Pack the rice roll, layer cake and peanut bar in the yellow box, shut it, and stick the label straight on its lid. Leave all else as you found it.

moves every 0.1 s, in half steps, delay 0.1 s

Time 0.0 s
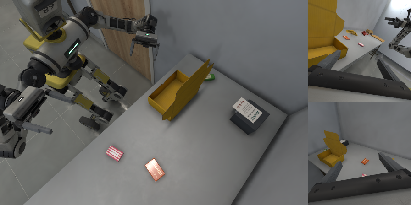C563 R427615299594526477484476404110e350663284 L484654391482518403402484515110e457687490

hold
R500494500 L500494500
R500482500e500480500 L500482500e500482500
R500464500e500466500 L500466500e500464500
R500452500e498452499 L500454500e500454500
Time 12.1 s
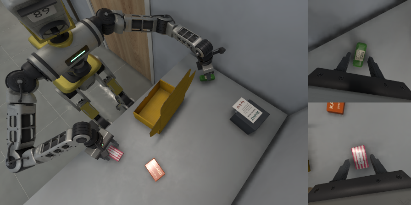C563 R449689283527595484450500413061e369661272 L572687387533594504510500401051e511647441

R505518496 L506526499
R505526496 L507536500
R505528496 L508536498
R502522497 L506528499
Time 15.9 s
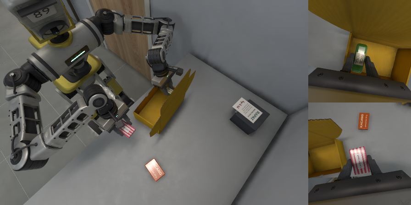C563 R469659300525595482442500418045e400631271 L516677353527594482442501418033e513645431

L501566503
L500548500
L500534500
L500518500
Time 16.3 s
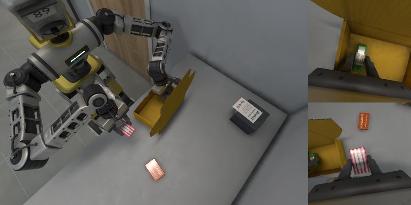C563 R469659300525595482442500418045e400631271 L516692352527594481442500418033e511651433

hold
hold
hold
L499502502500500500508
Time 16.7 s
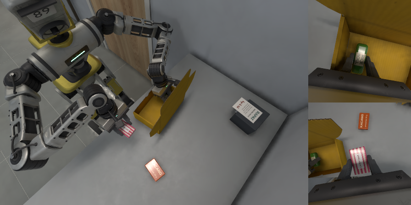C563 R469659300525595482442500418045e400631271 L516694352527594481442500418033e511652434

hold
L500500500
hold
R502500504 L501494498
R520506520e521488508 L500476500
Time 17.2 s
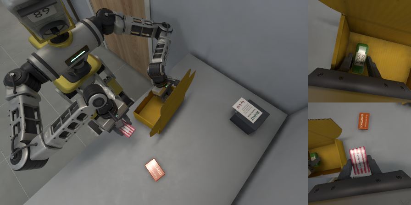C563 R469659300525595482442500418045e400631271 L516694353527594481442500418042e511652434

R540512537e539470518 L500452500e504494498
R560518555e558468532 L502428501e510466492
R572520565 L500414500500502500500
R576524570 L502406504500510500500
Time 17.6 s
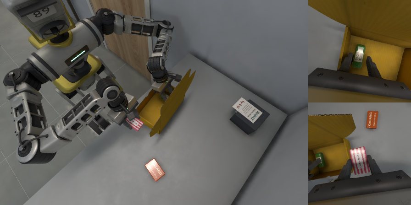C563 R479662310525595482442500418045e408626275 L516682352527594481442500418042e512649433

R575528572 L504408509500518500500
R566542564 L506424513500526500500
R553560551 L507444514500530500500
R530582527 L509462515500532500500
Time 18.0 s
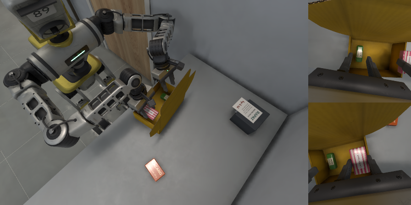C563 R494670324525595482442499418045e424627287 L517664355524594476430500428042e514640433

R511596509 L507470514500532500500
R500590500 L507478512500526500500
R500570500 L505486508500518500500
R500550500 L502494504
